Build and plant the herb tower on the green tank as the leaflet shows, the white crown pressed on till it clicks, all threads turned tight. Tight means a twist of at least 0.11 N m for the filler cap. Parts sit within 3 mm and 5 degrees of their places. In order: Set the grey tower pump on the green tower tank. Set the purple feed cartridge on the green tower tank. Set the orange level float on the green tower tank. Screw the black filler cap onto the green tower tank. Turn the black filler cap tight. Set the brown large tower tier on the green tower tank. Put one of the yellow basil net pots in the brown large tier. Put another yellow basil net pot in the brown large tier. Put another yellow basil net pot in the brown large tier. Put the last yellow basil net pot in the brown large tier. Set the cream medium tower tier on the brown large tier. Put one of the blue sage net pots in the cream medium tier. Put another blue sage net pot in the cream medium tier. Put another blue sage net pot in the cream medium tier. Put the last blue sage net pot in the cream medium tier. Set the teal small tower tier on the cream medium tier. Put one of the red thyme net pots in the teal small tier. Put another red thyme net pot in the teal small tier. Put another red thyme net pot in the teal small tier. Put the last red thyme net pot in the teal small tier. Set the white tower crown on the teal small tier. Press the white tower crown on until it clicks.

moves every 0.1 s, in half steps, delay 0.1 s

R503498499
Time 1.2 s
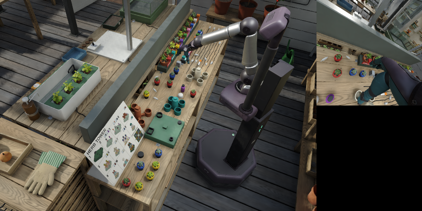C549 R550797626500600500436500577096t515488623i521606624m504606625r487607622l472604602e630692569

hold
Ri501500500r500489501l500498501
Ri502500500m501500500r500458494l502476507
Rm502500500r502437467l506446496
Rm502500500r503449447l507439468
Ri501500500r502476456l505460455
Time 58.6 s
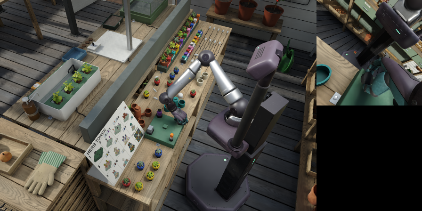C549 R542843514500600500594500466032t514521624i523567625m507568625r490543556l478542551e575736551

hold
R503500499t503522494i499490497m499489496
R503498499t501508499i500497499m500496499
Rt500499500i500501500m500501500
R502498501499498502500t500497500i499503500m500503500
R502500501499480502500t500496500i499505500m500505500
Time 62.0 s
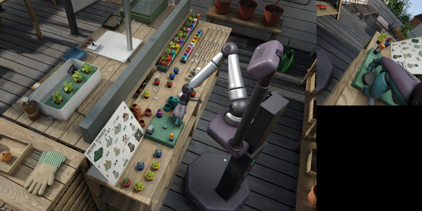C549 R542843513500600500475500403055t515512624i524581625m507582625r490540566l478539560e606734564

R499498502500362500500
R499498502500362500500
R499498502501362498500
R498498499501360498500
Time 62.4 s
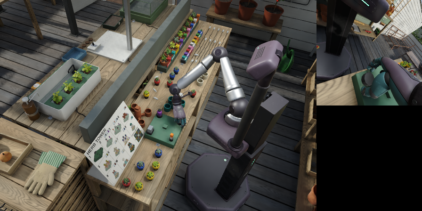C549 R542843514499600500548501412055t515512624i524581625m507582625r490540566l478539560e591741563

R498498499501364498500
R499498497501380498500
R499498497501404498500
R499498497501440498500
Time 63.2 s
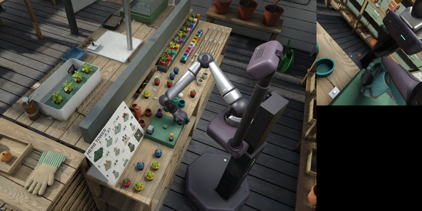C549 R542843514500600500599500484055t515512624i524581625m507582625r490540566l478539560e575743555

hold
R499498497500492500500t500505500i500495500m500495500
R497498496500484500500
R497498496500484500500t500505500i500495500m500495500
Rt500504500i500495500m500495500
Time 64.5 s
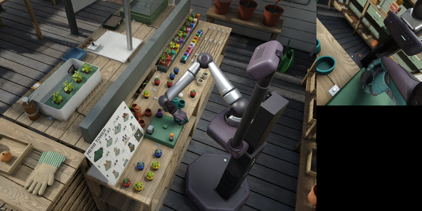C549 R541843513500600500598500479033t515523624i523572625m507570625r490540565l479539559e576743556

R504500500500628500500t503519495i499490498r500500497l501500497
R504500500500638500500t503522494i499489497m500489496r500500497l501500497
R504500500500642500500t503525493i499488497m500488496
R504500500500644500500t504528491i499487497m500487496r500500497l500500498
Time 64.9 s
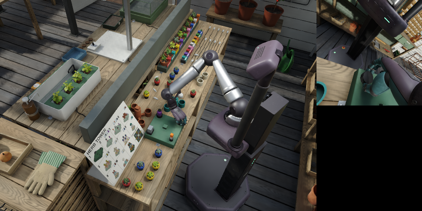C549 R541843513500600500563500423032t514523624i524570625m506569625r490540561l479539555e589741562

R504498500500644500500r500501497l500500498
R504498500498644499500
R504498500497644501500r500501498l500501498
R505500498497644501500
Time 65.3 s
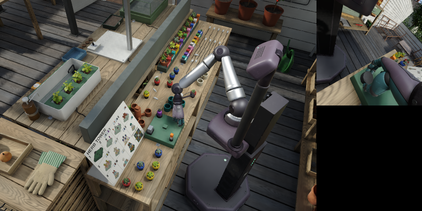C549 R541843513500600501491501400031t514523624i524569625m507568625r490540558l479539553e605734564

R505500498499644502500
R504500495500644500500r499501499l500501499
R504500495500644500500
R504500495500642500500
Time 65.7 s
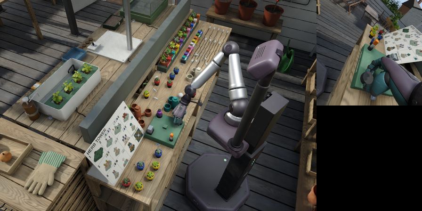C549 R541843514500600500424500435031t513522624i524569625m506568625r490541557l478541551e610723558

R504500495500642500500t507529491i498489497m499489496r500501499l500501500e421448432
R504500495502642501500
R505500498503644499500e383486439
R505500498503642499500
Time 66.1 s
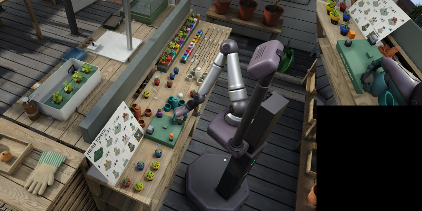C549 R541843514500600498400500507031t512521624i523568625m506567625r490542556l478542551e597716548

R505500498504642497500
R504500495504642497500e377530447
R504500495504642497500t508530491r500501499
R503500495503642499500
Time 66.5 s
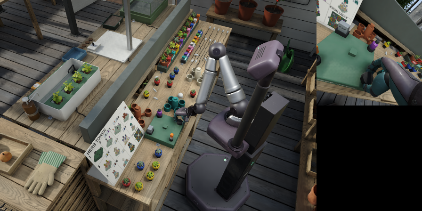C549 R541843514500600499433501574031t513521624i523568625m506567625r490542556l478542551e579719541

R503500495503642499500e420548474
R501500494501642498500
R501500494501642498500
R500500496501644498500
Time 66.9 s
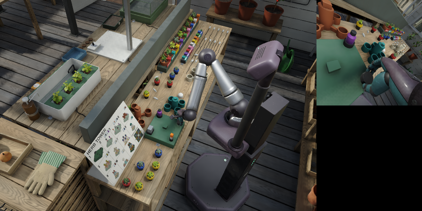C549 R542843514499600500504500600031t515522624i523569625m506567625r490543556l478542551e569726538

R500500496501644498500
R499500497501644498500
R499500497500642500500e501540536
R498500499500642500500
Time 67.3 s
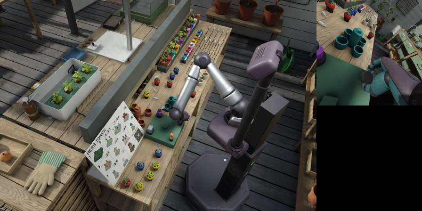C549 R542843513500600500572500569031t516522624i523570625m506568625r490543556l478542551e566732540

R500500500500642500500
R500500500500640500500
R500500500500624500500
R500498500498600499500
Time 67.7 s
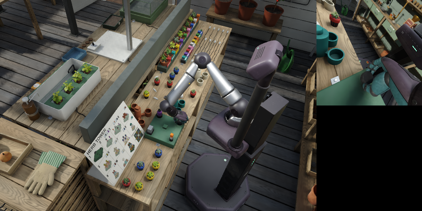C549 R541844513500600501600500501031t513523624i524569625m506569625r490543556l478542551e570736547

R501498498498564499500i498488497m500486495
R503498499t514528492i497487497m500486495
R503498499499516502500t517528492
Rt519528491i496488496
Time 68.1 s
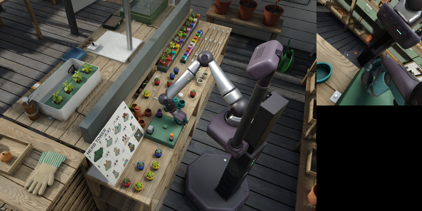C549 R541844514501600500595499468030t506524623i525568625m507569625r490543556l478542551e573736550

hold
Rt521529491
Rt516522494i497491497m499489496
Rt505508499i499497499m500496499
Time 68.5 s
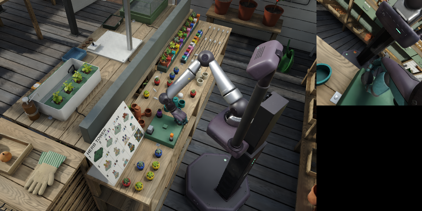C549 R541844514500600500594500466030t508523624i525568625m507570625r490543556l478542551e574736551

R502496496t498499499i500501500m500501500
Rt498497499i500503500m500503500
Rt499496500i500505501m500505500
Rt504484500i500517500m500516499r500498504l501498502
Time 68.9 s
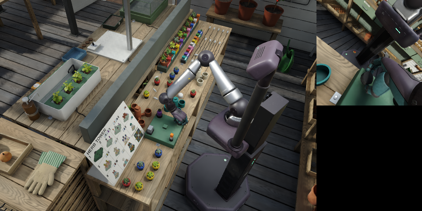C549 R541843513500600500594500465037t506520623i525572625m507573625r490543556l478542551e574736551

R502496501t506483501i499519500m500517500r500499504l500499503
R501480503500498500500t507487501i498513500r500498507l501498506
R496462503500492500500t504495501m499505500
R479452508500474500500t503499500r500500504l500500503
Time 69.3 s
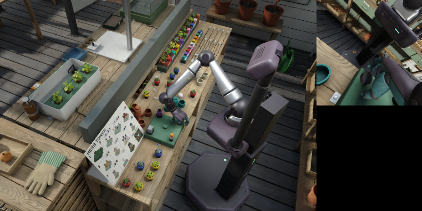C549 R541841513500600500594500466070t513504624i524589625m507589625r490541562l479539557e575735550

R459452512500454500500r500500502l500500502
R441454519500436500500r500500502l500500502
R431456521500426500500
R428456522500422500500r500500502
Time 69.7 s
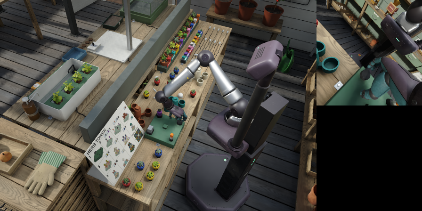C549 R533834516500600499600500494070t515504624i524589626m506589625r490541565l478539559e571733546

R428456522502420501500
R427454524502418501500
R425454523502418501500
R425454523502418501500
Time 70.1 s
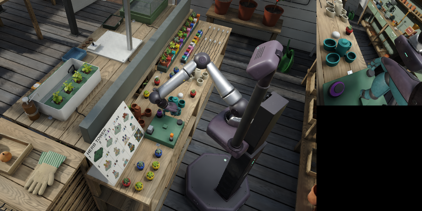C549 R521827520500600500593500538070t515504624i524589626m506589625r490541566l478539559e565733540

R426456521500418500500
R425456523500418500500
R427454524500418500500
R427454524502418501500
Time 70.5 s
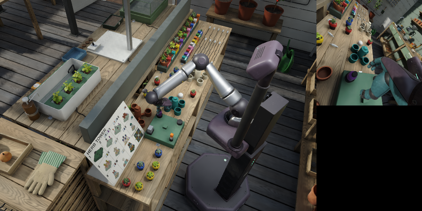C549 R509820523501600499567500574070t515504624i524589626m506589625r490541566l478539559e564731536

R428454522502418501500
R426456521501418503500
R425458523501418503500
R427468524500418500500
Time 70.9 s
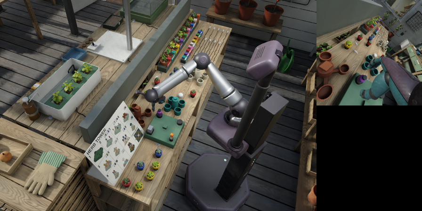C549 R497814527500600500529500596070t515504624i524589626m506589625r490541566l478539559e565728535

R427480524500418500500
R427498524500418500500
R427514524501418503500
R427536524501418503500
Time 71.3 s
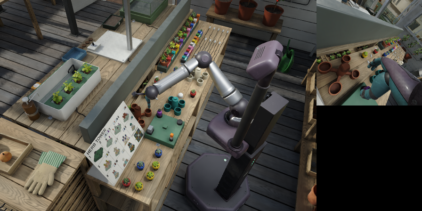C549 R485812530501600500485500599070t515504624i524589626m506589625r490541566l478539559e567728537

R427552524499418502500
R430564523499422502500
R435566521499426502500
R449558516499440502500
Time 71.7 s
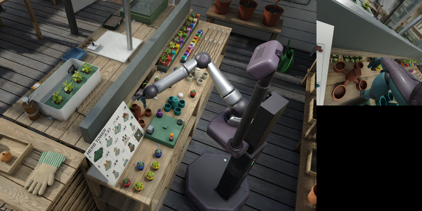C549 R474821534501600500445500584070t515504624i524589626m506589625r490541566l478539559e567734543

R461546513499454502500
R479528508499472502500
hold
R499504502
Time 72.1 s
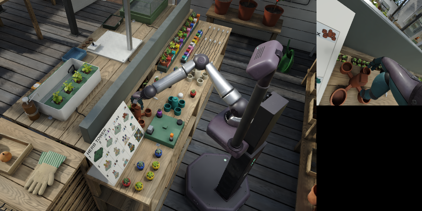C549 R468827536501600500429500571070t515504624i524589626m506589625r490541566l478539559e567739546

hold
hold
hold
R502512501t500507500i500496500m500495500
R502526501
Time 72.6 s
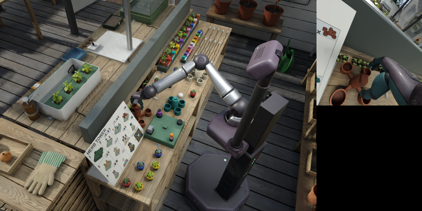C549 R468827536500600500429500570070t515504624i524589626m506589625r490541566l478539559e567739546

R500542500i500496500m500495500e489530506
R500550500t500505500i500496500m500495500
R502548501t500505500i500496500m500495500
R503544499i500496500m500495500
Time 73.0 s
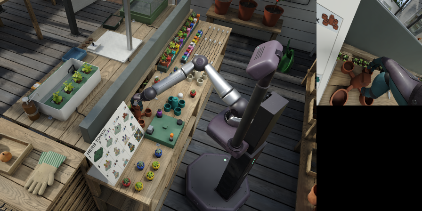C549 R468833536500600500429500570056t515512624i524584626m506582625r490541566l478539559e565744547

R503528499t500504500i500495500m500495500
Rt500504500i500495500m500495500
Ri500495500m500495500
Rt500498500i500495500m500495500
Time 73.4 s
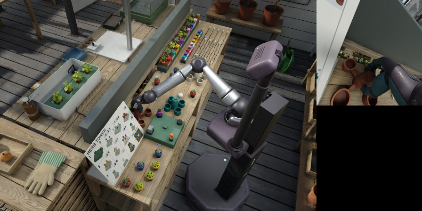C549 R468838536500600500429500570046t515516624i524578626m506576625r490541566l478539559e564746547

Ri500495500m501500500
Rt500498500i500494500m500501500
Rt500502501i500499500m500499500
R504496500t501513499i499495499m500493499r500500498l501500499
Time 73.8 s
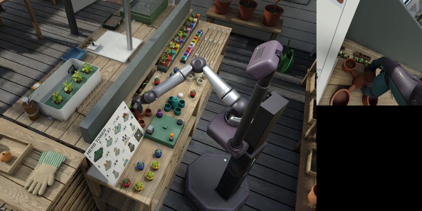C549 R468838536500600500429500570046t515514624i524573626m506576625r490541566l478539559e564746547

R504480500t502524496i499490498m500488497r500500497l501500497
R502460501t502530492i499485496m500486495
R502428501t502528493r500500497
R503402499t502529492i498483496m499484495r500500497l500500498
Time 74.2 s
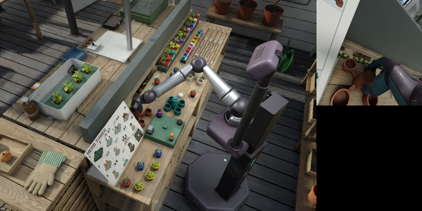C549 R468835536500600500429500570040t515517624i524573625m507573625r490541563l479539557e565743547

R509376500500498500500l500500498
R518366499500494500500t503530492m499485495r500500497l500501498
R538366498500488500500e564432510
R563378496500478500500r500501497l500501498
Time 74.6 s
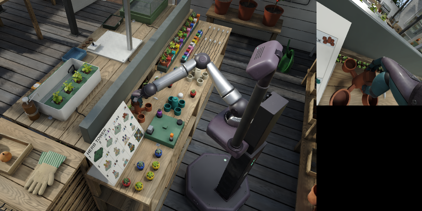C549 R469817536500600500428500569040t515517624i524572625m506572625r490540560l479540554e571733546

R595408496500468500500
R618438493500460500500
R633466485500454500500t502530492r499501498l500501498
R637482471500450500500
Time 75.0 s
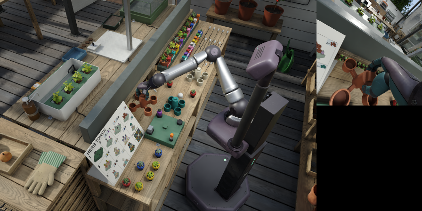C549 R483803535500600500417500556040t515517624i524572625m506572625r490541558l478541553e590723551

R630492448500448500500
R619496425498446499500
R603498402498446499500e579490510
R588500387498448499500e554498507
